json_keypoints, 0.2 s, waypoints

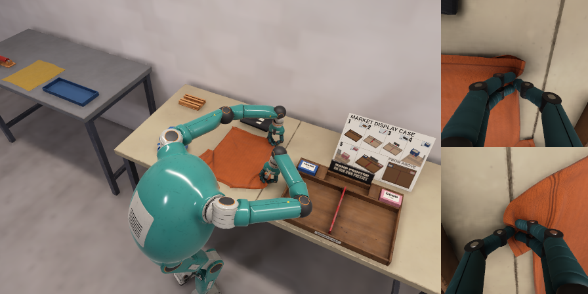R 474 -45 822, -9 16 -98, -47 87 18, 0, tips 0 -8 143, 12 9 145, -12 8 145. L 684 142 834, 0 0 -100, 46 -89 0, 0, tips 0 6 144, 12 -6 146, -12 -6 146. Base. Camera -316 -837 2176, 38 60 -71, 84 -54 -1
{"right": {"points": [485.0, -64.2, 939.7, 478.9, -53.4, 819.9, 469.6, -36.1, 823.6], "thumb": [0.0, -8.3, 143.0], "index": [11.5, 9.0, 145.3], "middle": [-11.5, 7.7, 144.9]}, "left": {"points": [683.9, 141.6, 954.4, 688.5, 133.2, 834.3, 679.2, 151.0, 834.4], "thumb": [0.0, 6.2, 144.2], "index": [11.5, -6.4, 146.2], "middle": [-11.5, -6.1, 145.7]}, "base": [0.0, 0.0, 0.000]}

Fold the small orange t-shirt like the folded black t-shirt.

{"right": {"points": [483.8, -61.7, 951.6, 477.7, -51.6, 831.8, 468.4, -34.2, 835.4], "thumb": [0.0, -4.3, 142.0], "index": [11.5, 5.2, 144.3], "middle": [-11.5, 6.0, 144.2]}, "left": {"points": [684.0, 141.9, 954.2, 688.6, 133.4, 834.2, 679.2, 151.4, 834.2], "thumb": [0.0, 0.4, 141.6], "index": [11.5, -2.0, 144.5], "middle": [-11.5, -1.7, 144.0]}, "base": [0.1, 0.1, 0.000]}
